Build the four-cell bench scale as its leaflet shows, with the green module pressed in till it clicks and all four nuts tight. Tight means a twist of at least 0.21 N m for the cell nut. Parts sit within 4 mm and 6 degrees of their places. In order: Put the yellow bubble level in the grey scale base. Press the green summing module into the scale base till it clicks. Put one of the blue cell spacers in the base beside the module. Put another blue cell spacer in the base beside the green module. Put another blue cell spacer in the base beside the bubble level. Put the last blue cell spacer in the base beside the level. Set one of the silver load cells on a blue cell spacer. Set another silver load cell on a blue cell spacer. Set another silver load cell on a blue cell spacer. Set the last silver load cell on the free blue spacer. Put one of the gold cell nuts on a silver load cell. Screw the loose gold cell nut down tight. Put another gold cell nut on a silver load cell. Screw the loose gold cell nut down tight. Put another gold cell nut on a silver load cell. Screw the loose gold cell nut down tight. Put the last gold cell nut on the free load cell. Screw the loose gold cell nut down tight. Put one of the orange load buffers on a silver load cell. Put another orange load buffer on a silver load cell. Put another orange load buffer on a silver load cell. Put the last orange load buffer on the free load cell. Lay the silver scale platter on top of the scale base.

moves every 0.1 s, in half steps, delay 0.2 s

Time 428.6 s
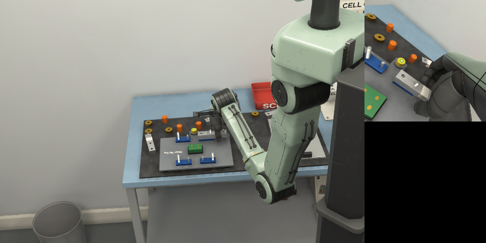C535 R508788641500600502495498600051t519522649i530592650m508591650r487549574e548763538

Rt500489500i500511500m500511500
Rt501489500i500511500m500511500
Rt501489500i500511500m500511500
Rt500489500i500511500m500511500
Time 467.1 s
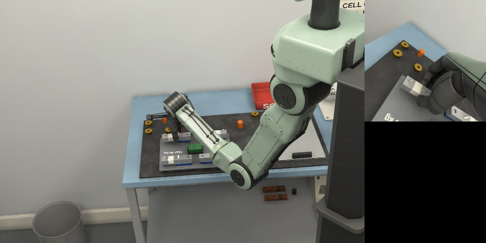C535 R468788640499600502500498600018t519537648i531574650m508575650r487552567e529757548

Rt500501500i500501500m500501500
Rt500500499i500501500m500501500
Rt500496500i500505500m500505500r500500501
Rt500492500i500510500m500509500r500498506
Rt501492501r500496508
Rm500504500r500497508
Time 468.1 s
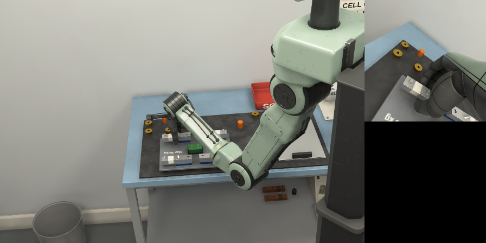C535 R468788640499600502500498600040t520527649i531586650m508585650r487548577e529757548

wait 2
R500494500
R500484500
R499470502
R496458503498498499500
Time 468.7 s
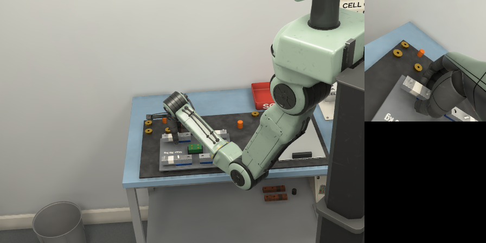C535 R468788640499600502500498600039t519527649i531586650m508585650r487548580e529757548

R487460514498494499500
R476474528500486500500
R464490543498478499500
R453496557498474499500
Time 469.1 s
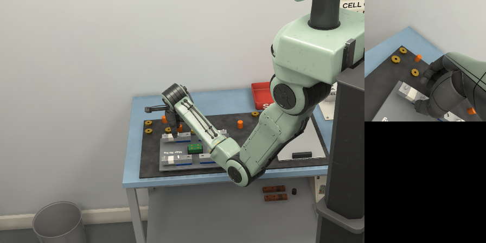C535 R467780642499600502498498600039t519527649i531586650m508585650r487548580e527755551

R446498563500470500500
R444498566500468500500
R444498566499466502500
R445498565501468503500
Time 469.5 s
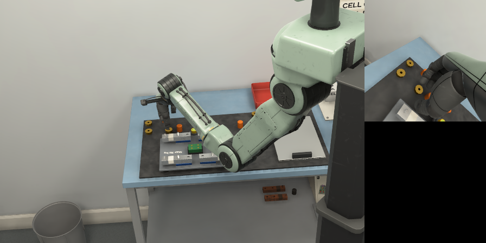C535 R457779653500600500478500598039t519527649i531586650m508585650r487548580e521748562

R447500561501470503500
R455502554502474501500
R461506545502478501500
R468520534501482503500
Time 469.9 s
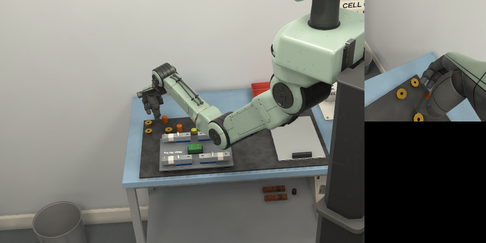C535 R445779667500600499455501589039t519527649i531586650m508585650r487548580e514735575

R480532524501488503500
R490536511
R496528503
hold
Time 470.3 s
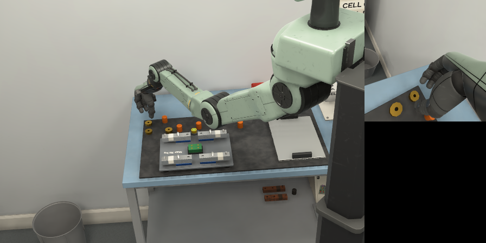C535 R438783675501600499443502582039t519527649i531586650m508585650r487548580e509723584

R501504498502500501500
hold
hold
R501508503
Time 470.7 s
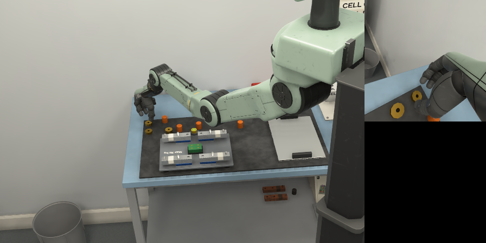C535 R438786676500600499443501582039t519527649i531586650m508585650r487548580e509723585

R501518503500498500500
R502530501
R500538500
R500534500
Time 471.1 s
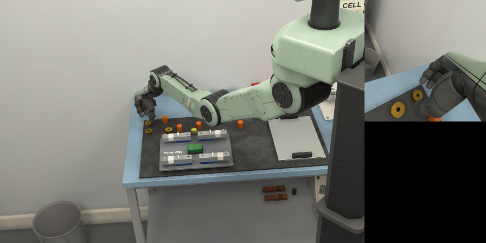C535 R438789676500600499442501582039t519527649i531586650m508585650r487548580e509722585

R500520500
R500508500
hold
hold
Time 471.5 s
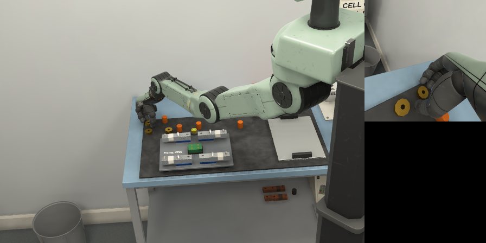C535 R438795676500600499442501582039t519527649i531586650m508585650r487548580e508720586

Rt500503500i500495500m500496500
Rt500505500i500493500m500495500
Ri500493500m500495500
Rt500504500i499493500m500495500
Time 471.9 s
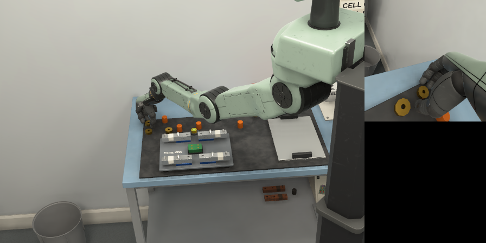C535 R438796676500600500442500582035t519529649i531583650m508583650r487548580e508720586

Rt500504500i500493500m500495500
Rt500504500i500493499m500495500
Rt500499500i500499499m500495500
Rm500494500
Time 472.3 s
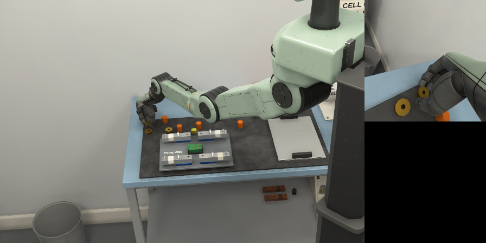C535 R438796676500600500442500582024t519533649i531575651m508577650r487548580e508720586

Rt501507499i499494499m500498499r500500499
Rt502518496i498490498m500495497r500500497
Rt501519495r500500496
Rt502519495i498490497m499494497r500500496
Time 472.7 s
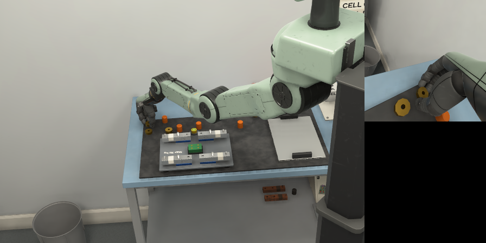C535 R438796676500600500442500582022t519532649i531574650m508574650r487548579e508720586

Rt502519494i499489496m499493497r500500496
Rr500500497
R504496497t502518495r500500497
R510486489r500501497
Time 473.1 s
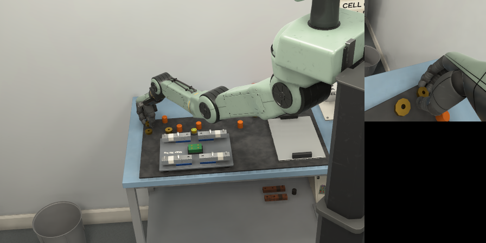C535 R438796676500600500442500582020t519535648i531574650m508574649r487548574e508720586

R518474482500498500500
R523466475t503519495i497488497r500501497
R526462473500498500500t503522494i497487496m500492497
R527462471500496500500t503525492i497485495m500490496r500501498
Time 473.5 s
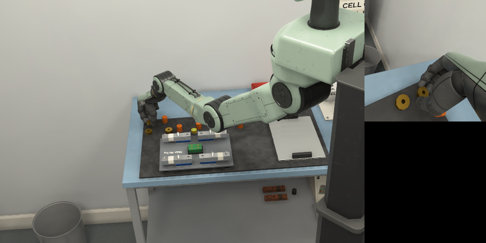C535 R441792673500600500442500581020t519535648i532574650m508574649r487549571e511727583

R532458466r500502498
R537454460498496499500
R540452457498494499500
R545456453498494499500
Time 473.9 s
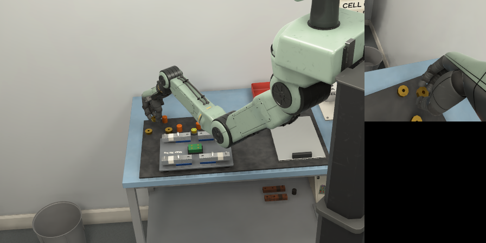C535 R448783666500600501440499580019t519535648i531574651m508574649r487551568e517737575

R553462443498494499500
R562470434496492498500
R567484430496492498500
R568496426498492499500
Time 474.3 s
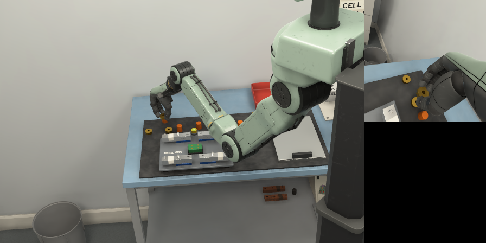C535 R458773655499600501436498577019t519535648i531574651m508573649r487551567e525746568

R568500426498492499500
R570500427496492498500t504525492i497484494
R568502426496492498500
R570502427496492498500
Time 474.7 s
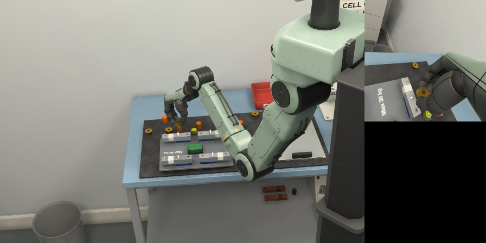C535 R473772638499600501432498573019t519535648i532574651m508573649r487551567e535756556

R568502426496492498500
R568502426498492499500
R567502430499492497500
R561508436497492496500
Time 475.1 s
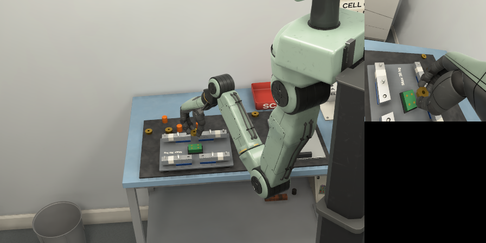C535 R489772622499600501428499569019t519535648i532574650m508573649r487551567e545762542

R548522450496494498500
R532532464
R518532480498498499500
R506522492
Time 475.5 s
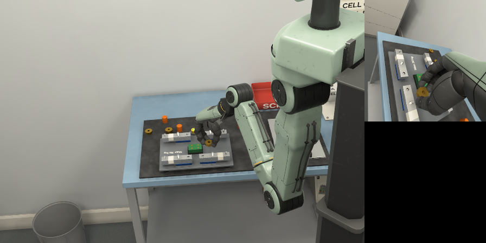C535 R501775609499600500424499565019t519535648i532574650m508573649r487551567e553765528

R503512499
hold
R500500500
hold
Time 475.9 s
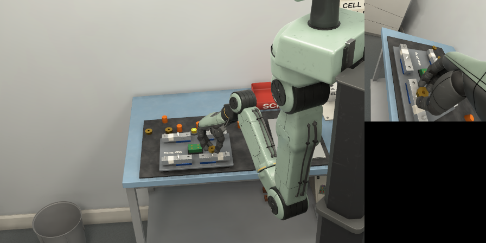C535 R502779607500600500424500565019t519535648i532574650m508573649r487551567e556766523

hold
R500500500e502492496
Re504486491
R500502500e505480489
Re506476487
Re505472485
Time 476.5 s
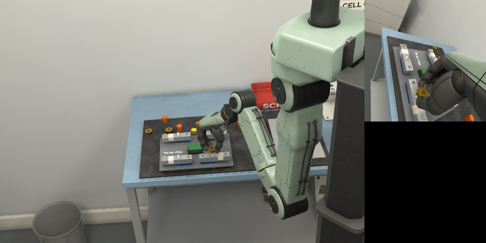C535 R502779607500600500424500565019t519535648i532574650m508573649r487551567e556764522

Ri497483494m499492497e506466483
Re507462481
Re507460481
Re506460483
